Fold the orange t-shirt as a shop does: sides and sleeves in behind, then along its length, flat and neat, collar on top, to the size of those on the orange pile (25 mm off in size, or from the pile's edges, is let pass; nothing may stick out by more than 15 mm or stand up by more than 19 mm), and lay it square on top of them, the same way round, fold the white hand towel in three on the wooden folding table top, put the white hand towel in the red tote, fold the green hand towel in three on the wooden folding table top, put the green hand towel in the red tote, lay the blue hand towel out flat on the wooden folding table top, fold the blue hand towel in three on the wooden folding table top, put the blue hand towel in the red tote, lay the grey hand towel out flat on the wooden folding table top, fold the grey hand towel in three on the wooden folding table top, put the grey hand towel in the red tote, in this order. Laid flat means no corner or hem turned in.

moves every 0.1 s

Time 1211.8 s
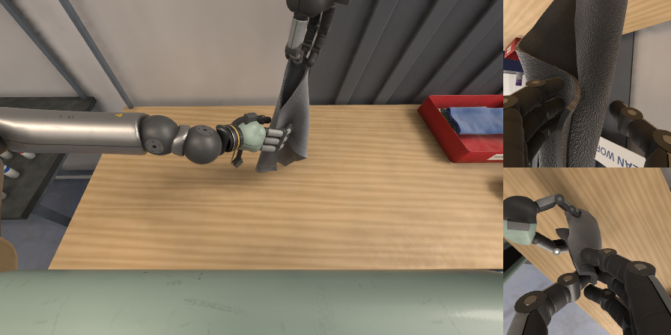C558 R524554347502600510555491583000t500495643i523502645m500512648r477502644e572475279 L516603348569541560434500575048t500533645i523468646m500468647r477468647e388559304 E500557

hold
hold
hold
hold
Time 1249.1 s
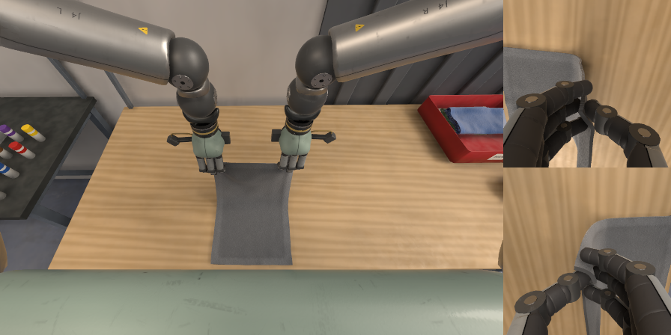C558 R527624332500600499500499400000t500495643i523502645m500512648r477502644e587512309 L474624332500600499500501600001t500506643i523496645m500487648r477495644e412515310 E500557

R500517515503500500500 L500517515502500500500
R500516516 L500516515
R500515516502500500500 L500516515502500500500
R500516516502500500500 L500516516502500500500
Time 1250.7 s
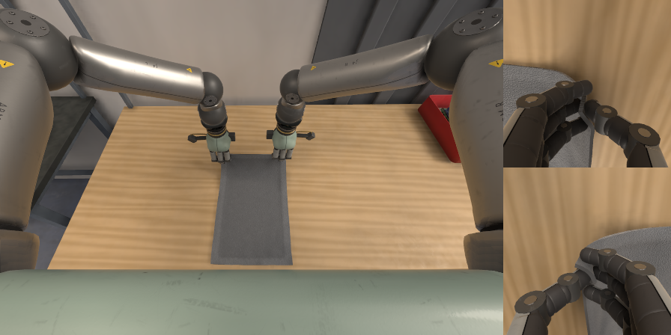C558 R527654362500600509501509400000t500495643i523502645m500512648r477502644e577538319 L474654362500600508500492600001t500506643i523496645m500487648r477495644e423538320 E500557

R500515516e489517504 L500515516
R500515516 L500515516501500500500
R500515516 L500515516e511521503
R500514516500500500500 L500515516500500500500e510525503
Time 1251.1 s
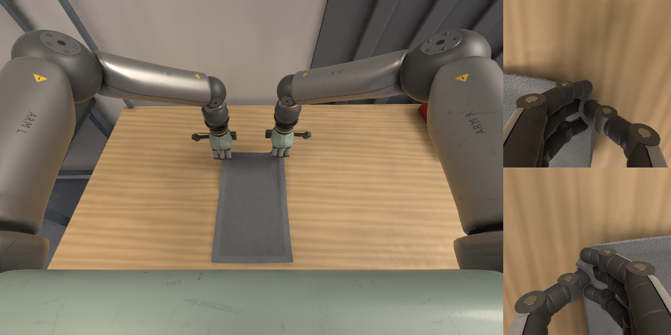C558 R527660370500600509501509400000t500495643i523502645m500512648r477502644e572544321 L474661369500600509500491600001t500506643i523496645m500487648r477495644e428545321 E500557

R500513515499500500500 L499514515498500500500
R499513513497500500500e483525502 L500512513497500500500
R500511511497500500500e484525501 L500510511497500500500
R501509507497501500500e484519500 L500509508497500500500e516518499
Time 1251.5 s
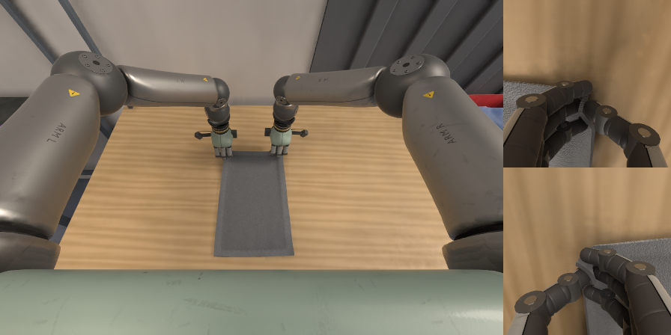C558 R527666375500600505501505400000t500495643i523502645m500512648r477502644e566554321 L474666374500600504500496600001t500506643i523496645m500487648r477495644e434553322 E500557

R500504503e489512500
Re494506501 L499501499
hold
hold
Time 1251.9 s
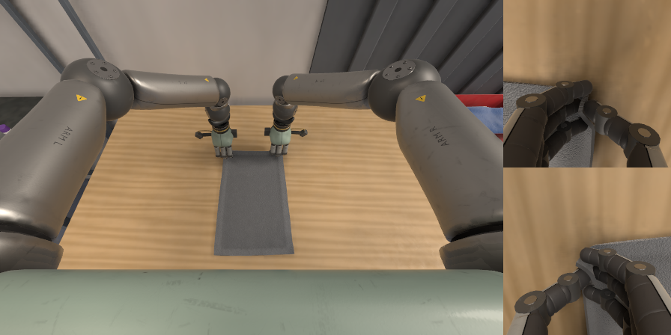C558 R527667376500600504500504400000t500495643i523502645m500512648r477502644e564556321 L474668376500600503500497600001t500506643i523496645m500487648r477495644e436555322 E500557

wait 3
L500499499
hold
hold
R501500499499500500500 L499499500499500500500m500509497
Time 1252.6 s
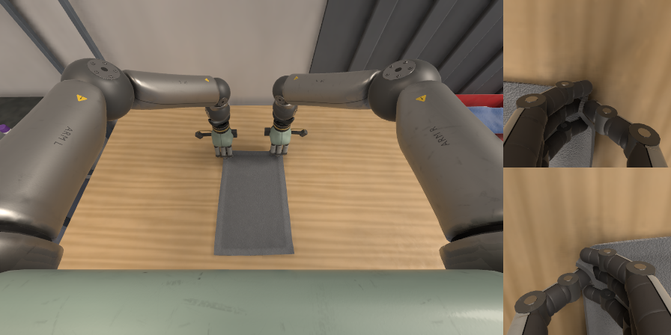C558 R527667377500600504500504400000t500495643i523502645m500512648r477502644e564556321 L474668376500600503500497600001t500506643i523496645m500487648r477495644e436555322 E500557

R501501499498500500500t500498500i500506501m500496497r500507501 Lt500501499i500494501m500503498r500494501
R500501499498500500500t500484502i500518502m500508498r500518502 L500500501499500499500t500515501i500483502m500492499r500484502
R500500500t500475502i500524501m500515498r500524502 L500500500t500524502i500482502m500485499r500481502
R500500500498499500500t500477502i500521501m500517500 L499500500499500500500t500523502i500481501m500484500r500481502
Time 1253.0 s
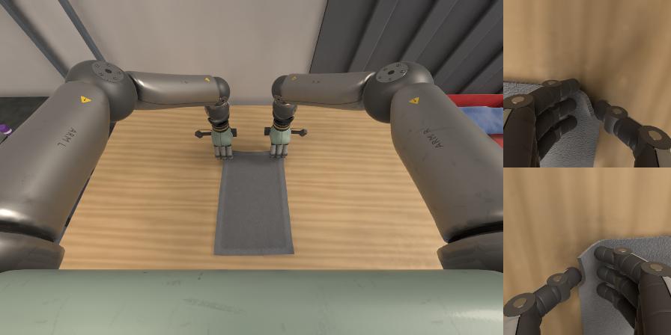C558 R527668377500600501500501400024t500480645i523520646m500521646r477520646e562557321 L473668376501600501500499600025t500520644i523481647m500478647r477480646e437556322 E500557

R501500500m500511500r500512500 L499499501t500515501r500488501
R501500501t500493500r500506500 L500500502499500500500t500507500m500495500
R500500502 L500500503m500499500
R500500503 L500500503e509509499
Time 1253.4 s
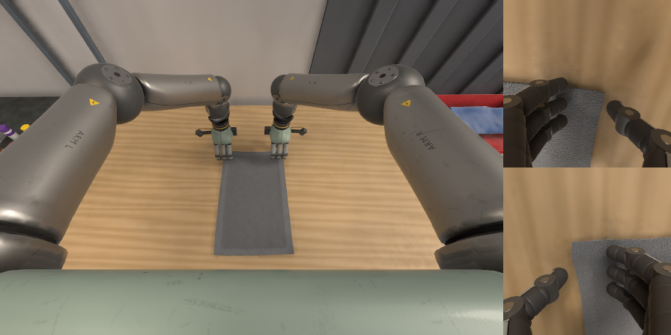C558 R527668378500600500501500400042t500470645i523529647m500529646r477528646e560558321 L473668378501600500500500600042t500530645i523471647m500471647r477471647e439557322 E500557

R500499503 L500499503e507511498
R500499503e490510500 L499499502
R500499503e491511498 L499499502
R500499502 L500498503
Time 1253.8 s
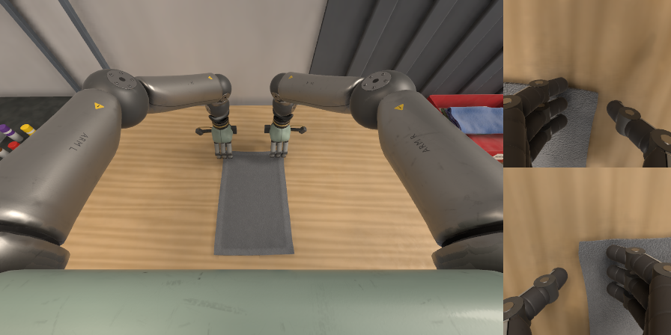C558 R527668380500600500501500400042t500469645i523529647m500529646r477529646e558560321 L473669380501600500500500600042t500531645i523471647m500471647r477471647e441560321 E500557

R500498502 L500498503
R501498501 L500498501
hold
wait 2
R500499498
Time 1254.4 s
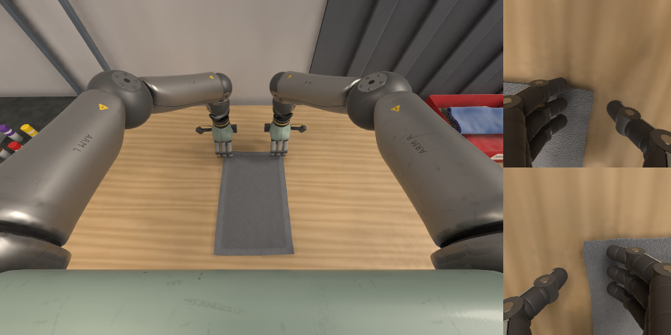C558 R527668381500600500501500400042t500469645i523529647m500529646r477529646e556561321 L473668381500600500500500600042t500531645i523471647m500471647r477471647e442560321 E500557

hold
R500499497 L499499498
R501499497
hold
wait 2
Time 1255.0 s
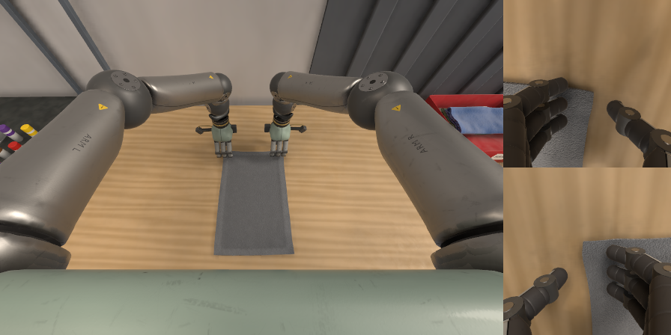C558 R527668381500600500501500400042t500469645i523529647m500529646r477529646e556561321 L473668381500600500500500600042t500531645i523471647m500471647r477471647e442560321 E500557

R499492497 L503492496
R497485495 L506485495
R496481494500501500500 L508481494
R496480492 L508480492500500501500
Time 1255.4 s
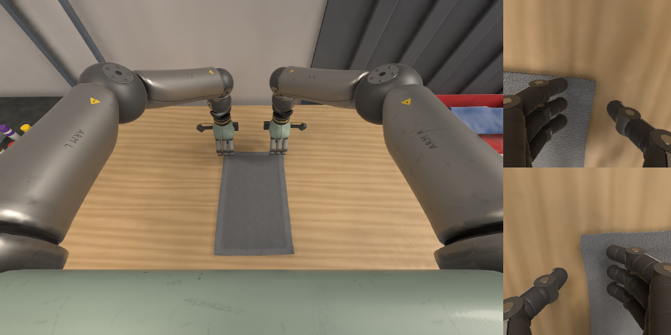C558 R526663380500600500501500400042t500469645i523529647m500529646r477529646e559557321 L476663380501600500500500600042t500531645i523471647m500471647r477471647e441556322 E500557

R497478490 L507478490
R498477487 L507477487
R498477485 L504478484
R498479482 L502479482
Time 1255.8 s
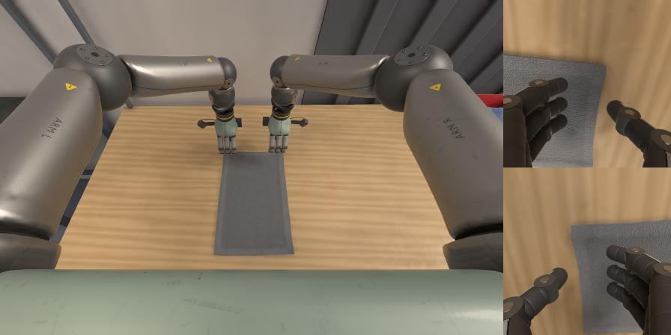C558 R524654375500600500500500400042t500469645i523529647m500529646r477529646e565549321 L478654375500600500500500600042t500531645i523471647m500471647r477471647e436549322 E500557

R499480480 L501480480500500500500
R500480479 L501480479
R501483478 L500483478
R500485478 L500485477
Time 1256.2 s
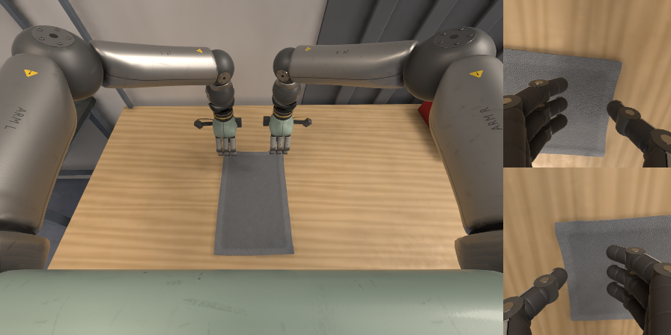C558 R524646367500600500500500400042t500469645i523529647m500529646r477529646e574543320 L479646366500600500500500600042t500531645i523471647m500471647r477471647e428543321 E500557

R500489477 L500489477
R500492477 L500491477
R500495479 L500495479
R500496482 L500497482
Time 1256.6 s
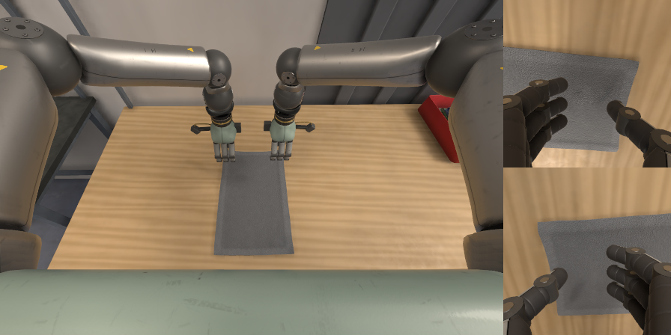C558 R524642358500600500500500400042t500469645i523529647m500529646r477529646e580541319 L479642357500600500500500600042t500531645i523471647m500471647r477471647e422541320 E500557

R500498489 L500498489
hold
hold
hold
